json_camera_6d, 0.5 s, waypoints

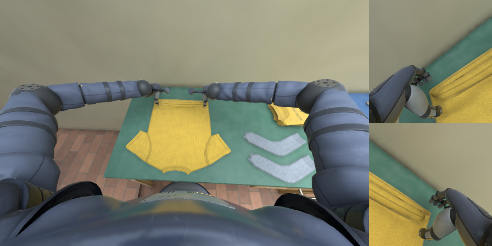R 122 -140 748, 0 45 89, 6 -89 45, 67, tips 15 7 125, 21 89 125, 4 90 125, -12 89 122, -27 87 110. L -158 -154 756, 1 45 89, -6 89 -45, 66, tips 15 -6 124, 21 -87 125, 4 -88 125, -12 -86 122, -27 -88 109. Base. Head 3 58. Camera 1420, 0 -53 -85
{"right": {"position": [0.122, -0.140, 0.748], "rotation": [-0.998, -0.050, 0.027, 0.057, -0.890, 0.453], "gripper": 0.067, "thumb": [0.015, 0.007, 0.125], "index": [0.021, 0.089, 0.125], "middle": [0.004, 0.090, 0.125], "ring": [-0.012, 0.089, 0.122], "little": [-0.027, 0.087, 0.110]}, "left": {"position": [-0.158, -0.154, 0.756], "rotation": [0.998, 0.049, -0.033, -0.059, 0.891, -0.451], "gripper": 0.066, "thumb": [0.015, -0.006, 0.124], "index": [0.021, -0.087, 0.125], "middle": [0.004, -0.088, 0.125], "ring": [-0.012, -0.086, 0.122], "little": [-0.027, -0.088, 0.109]}, "base": [0.000, 0.000, 0.000], "head": [0.052, 1.014]}

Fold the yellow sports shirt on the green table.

{"right": {"position": [0.114, -0.126, 0.752], "rotation": [-0.998, -0.050, 0.027, 0.057, -0.889, 0.453], "gripper": 0.046, "thumb": [0.015, 0.015, 0.124], "index": [0.021, 0.078, 0.125], "middle": [0.004, 0.077, 0.125], "ring": [-0.012, 0.077, 0.122], "little": [-0.028, 0.082, 0.109]}, "left": {"position": [-0.152, -0.139, 0.759], "rotation": [0.998, 0.050, -0.033, -0.059, 0.891, -0.451], "gripper": 0.042, "thumb": [0.015, -0.018, 0.124], "index": [0.021, -0.074, 0.125], "middle": [0.004, -0.075, 0.125], "ring": [-0.012, -0.076, 0.122], "little": [-0.027, -0.078, 0.109]}, "base": [0.000, 0.000, 0.000], "head": [0.049, 1.014]}
